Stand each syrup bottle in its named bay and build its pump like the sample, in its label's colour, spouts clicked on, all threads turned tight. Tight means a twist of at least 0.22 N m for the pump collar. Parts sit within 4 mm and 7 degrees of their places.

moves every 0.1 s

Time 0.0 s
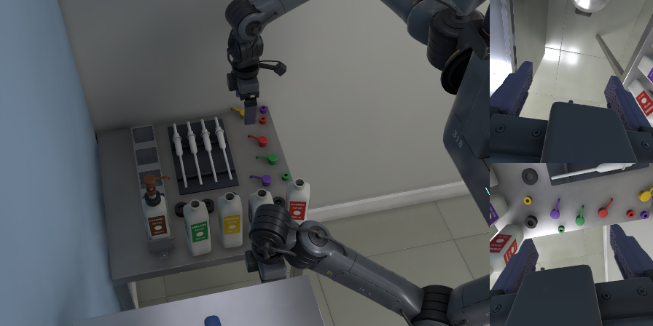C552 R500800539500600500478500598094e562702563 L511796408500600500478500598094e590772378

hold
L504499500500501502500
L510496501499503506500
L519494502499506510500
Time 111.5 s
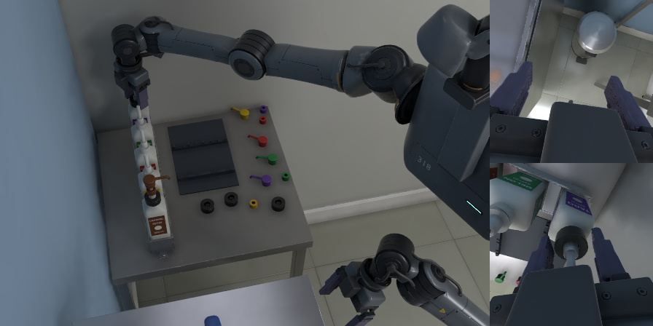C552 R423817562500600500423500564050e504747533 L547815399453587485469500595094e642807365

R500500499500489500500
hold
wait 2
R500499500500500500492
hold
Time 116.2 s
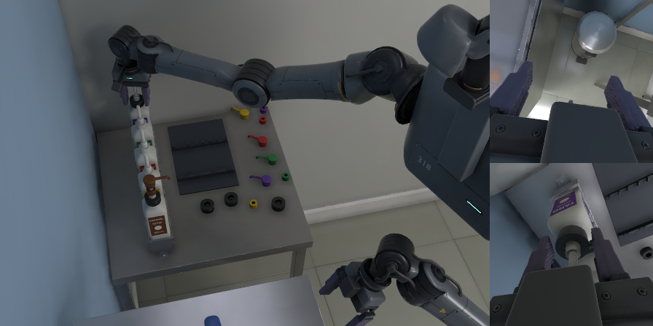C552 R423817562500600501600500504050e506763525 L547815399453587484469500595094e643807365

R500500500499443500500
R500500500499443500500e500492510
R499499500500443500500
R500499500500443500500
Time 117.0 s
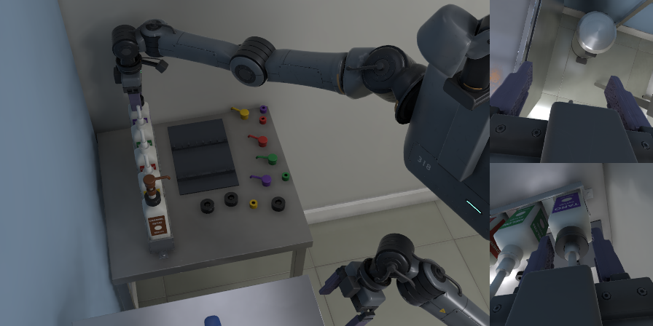C552 R423817562500600500478500597050e505752532 L547815399453587485469500595094e643807365

R500500500500443500500
R500500500500443500500
R500500500500447500483
R500500499500467500500
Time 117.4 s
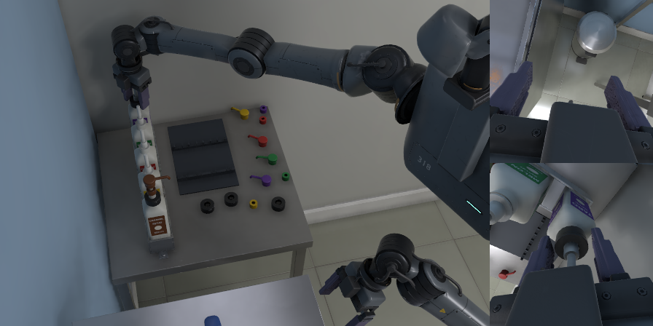C552 R423817562500600500414500552050e504747533 L547815399453587484469500595094e642807365

R500499500500489500500
hold
R500500501500500500500
hold
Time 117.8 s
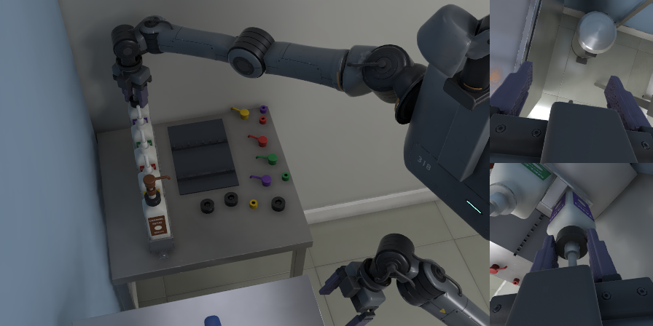C552 R423817562500600500412500548039e504746533 L547815399453587484469500595094e642807365

hold
R500500500500500500492
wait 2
R500500500500524500500
R500501500500548500500
R500501500500556500500
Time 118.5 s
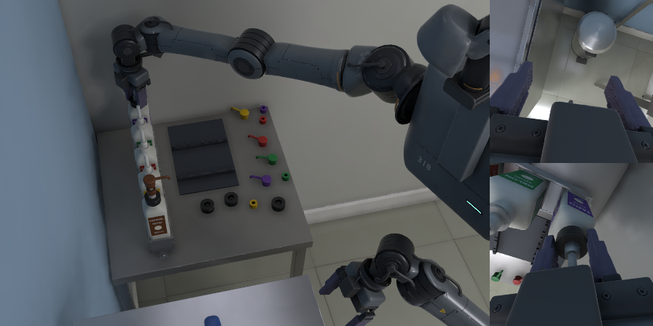C552 R423817562500600500435500576039e504747533 L547815399453587484469500595094e642807365

R500501500500556500500e503515497
R500501500500556500500
R500501500500556500500
R500501500500556500500
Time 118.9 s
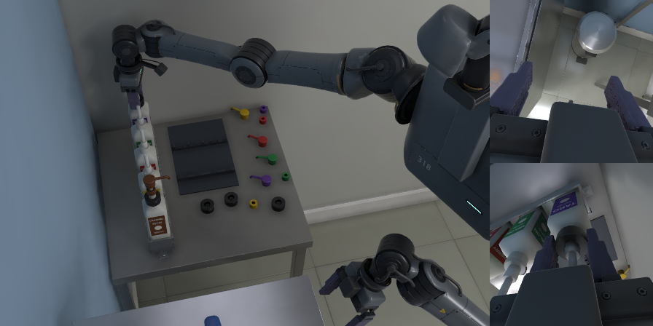C552 R423817562500600500503500600039e505754532 L547815399453587484469500595094e642807365

R500501500500557500500
R500501499500556500500
R500501499500556500500
R499501500500558501490
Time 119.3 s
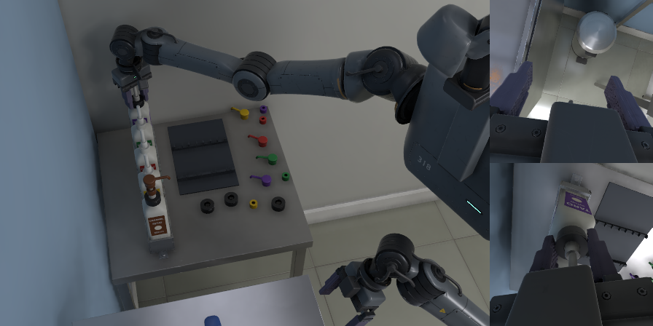C552 R423817562500600500583500555039e506761528 L547815399453587484469500595094e642807365

R500501500500558500500
R500501500500558500500
R499500499500558500500
R499500499501557500500
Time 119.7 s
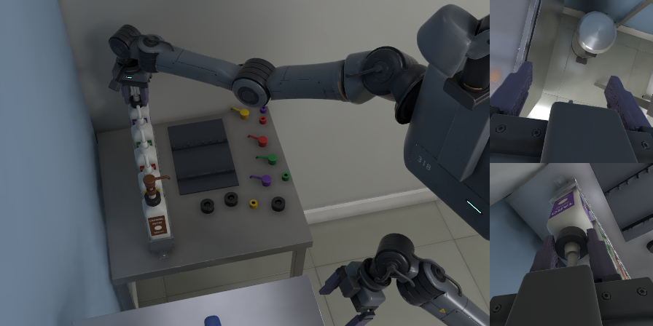C552 R423817562500600499596500473040e505762525 L547815399453587484469500595094e642807365

R499500500501558500490
R499500500500558500490e494490496
R499500500500558500490
R499500500500559500500
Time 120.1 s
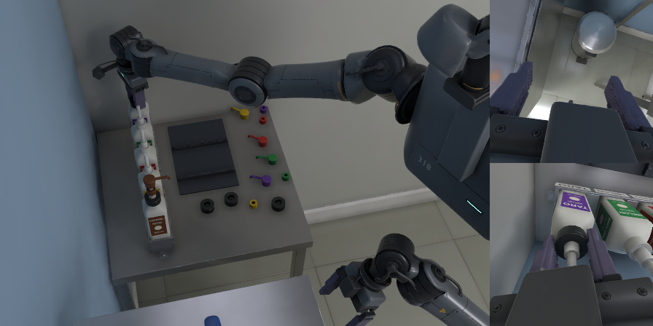C552 R423818562499600500543500410039e503759522 L547815399453587484469500595094e643806365

R500500500500554499500
R501500500500534499490
R501500500500513499490
hold
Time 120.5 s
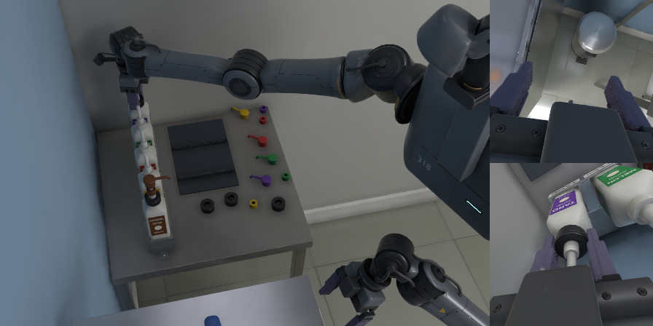C552 R423818562500600500493500400038e500752522 L547815399453587484469500595094e643806365

R501500500500501500500
R501500500500501500504
hold
hold
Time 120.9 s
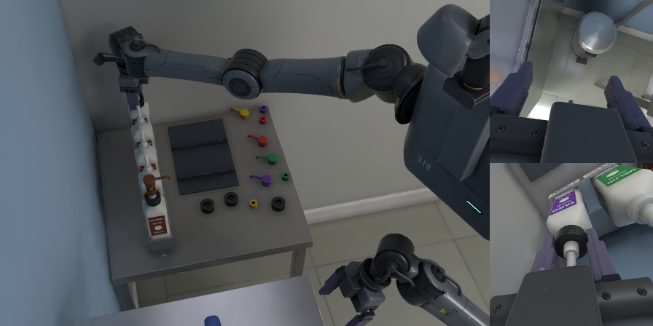C552 R423818562500600500493500400038e500752522 L547815399453587484469500595094e643806365

R500500500500501500516
hold
hold
hold
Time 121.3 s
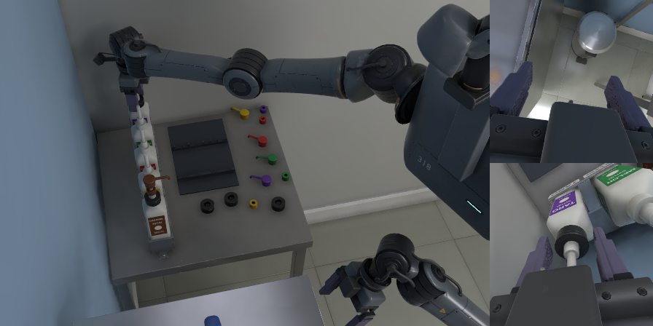C552 R423818562500600500492500400054e500752522 L547815399453587484469500595094e643806365

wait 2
R500498500 L500498500
R500491500e501495500 L500491500e500492501
R500483500e501486500 L500483500e500483501
R500477500e500480500 L500477500e500479501
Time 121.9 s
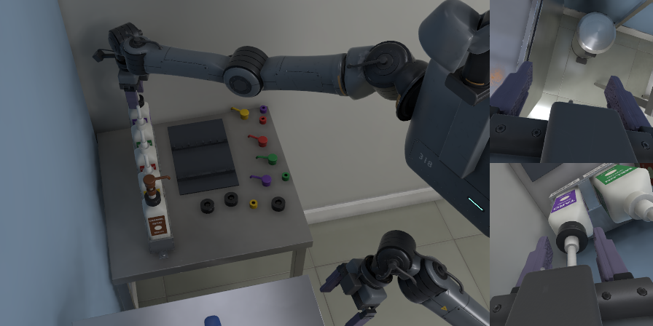C552 R423813562500600500492500400054e500749522 L547811399453587484469500595094e642803365

R500476500e500480500 L500476500e498480501
R500477500e500480500 L500477500e498481501
R500482500e500481500 L500482500e500481500
R500490500e500484500 L500490500e503482498
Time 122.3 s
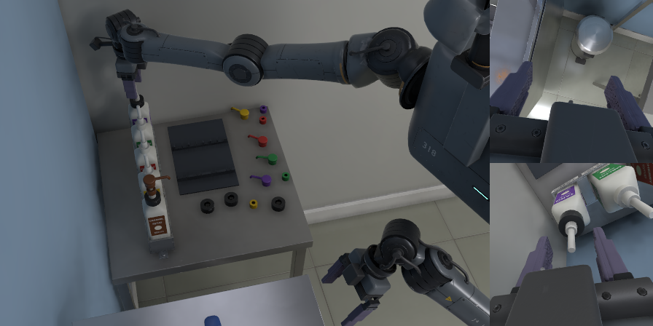C552 R423804562500600500492500400054e500741522 L547802399453587485469500595094e642794365

Re500492500 L500498500
hold
hold
hold
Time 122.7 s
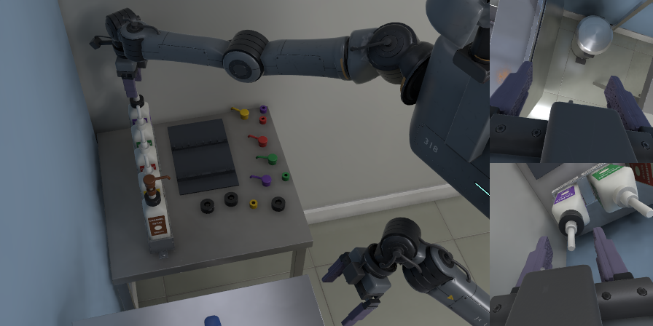C552 R423803562500600500492500400054e500739522 L547801399453587484469500595094e643792365

R500499500
R505501499
R512505498500498500500
R527517498500493500500e516538497
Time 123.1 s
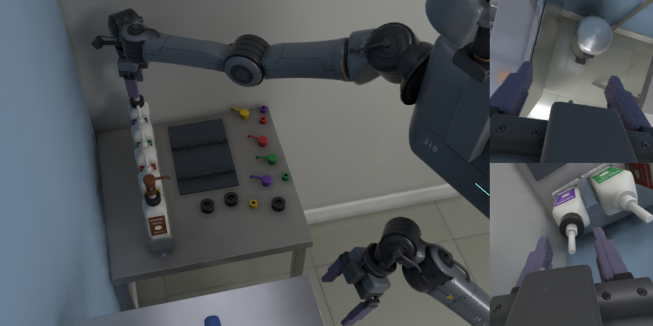C552 R425804561500600500493500400054e502743521 L547801399453587484469500595094e643792365

R541529500500488500500e528553501
R549539501500480499500e540560505
R551543501500474499500
R550543494500473500500
